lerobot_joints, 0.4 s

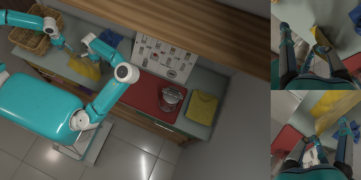R joints 118 52 -94 107 118 -78 73, 408 -121 219, 1 0 -100, 100 -1 1, 0, tips 0 -6 125, 76 0 122, 0 1 126, -83 0 119. L joints 140 46 -124 107 -42 60 58, 406 127 217, -1 0 -100, 100 0 -1, 0, tips 0 5 123, 84 0 118, 0 -7 123, -75 0 122. Torso joints 380. Base. Camera -44 -583 1330, 31 14 -94, 40 -92 0
{"right_j1.pos": 118.2, "right_j2.pos": 52.4, "right_j3.pos": -93.7, "right_j4.pos": 107.3, "right_j5.pos": 117.9, "right_j6.pos": -77.7, "right_j7.pos": 73.2, "right_grip.pos": 0, "right_thumb_x.pos": 0.0, "right_thumb_y.pos": -5.7, "right_thumb_z.pos": 125.0, "right_index_x.pos": 75.7, "right_index_y.pos": 0.0, "right_index_z.pos": 122.0, "right_middle_x.pos": 0.0, "right_middle_y.pos": 1.3, "right_middle_z.pos": 125.9, "right_ring_x.pos": -83.0, "right_ring_y.pos": 0.0, "right_ring_z.pos": 118.8, "left_j1.pos": 139.9, "left_j2.pos": 46.2, "left_j3.pos": -123.6, "left_j4.pos": 107.2, "left_j5.pos": -42.3, "left_j6.pos": 60.2, "left_j7.pos": 57.5, "left_grip.pos": 0, "left_thumb_x.pos": 0.0, "left_thumb_y.pos": 5.4, "left_thumb_z.pos": 122.6, "left_index_x.pos": 84.1, "left_index_y.pos": 0.0, "left_index_z.pos": 118.1, "left_middle_x.pos": 0.0, "left_middle_y.pos": -7.1, "left_middle_z.pos": 123.2, "left_ring_x.pos": -74.7, "left_ring_y.pos": 0.0, "left_ring_z.pos": 121.8, "t1.pos": 380.2, "forward.pos": 0.0, "left.pos": 0.0, "turn_left.pos": 0.0}

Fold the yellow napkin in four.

{"right_j1.pos": 114.3, "right_j2.pos": 49.5, "right_j3.pos": -95.1, "right_j4.pos": 101.8, "right_j5.pos": 114.6, "right_j6.pos": -76.4, "right_j7.pos": 69.8, "right_grip.pos": 0, "right_thumb_x.pos": 0.0, "right_thumb_y.pos": 25.7, "right_thumb_z.pos": 99.2, "right_index_x.pos": 75.6, "right_index_y.pos": 0.0, "right_index_z.pos": 122.1, "right_middle_x.pos": 0.0, "right_middle_y.pos": -41.3, "right_middle_z.pos": 86.1, "right_ring_x.pos": -85.4, "right_ring_y.pos": 0.0, "right_ring_z.pos": 116.9, "left_j1.pos": 134.6, "left_j2.pos": 43.3, "left_j3.pos": -124.2, "left_j4.pos": 101.8, "left_j5.pos": -44.2, "left_j6.pos": 58.7, "left_j7.pos": 55.2, "left_grip.pos": 0, "left_thumb_x.pos": 0.0, "left_thumb_y.pos": -20.7, "left_thumb_z.pos": 101.8, "left_index_x.pos": 85.5, "left_index_y.pos": 0.0, "left_index_z.pos": 117.4, "left_middle_x.pos": 0.0, "left_middle_y.pos": 29.2, "left_middle_z.pos": 90.0, "left_ring_x.pos": -75.6, "left_ring_y.pos": 0.0, "left_ring_z.pos": 122.2, "t1.pos": 380.2, "forward.pos": 0.0, "left.pos": 0.0, "turn_left.pos": 0.0}
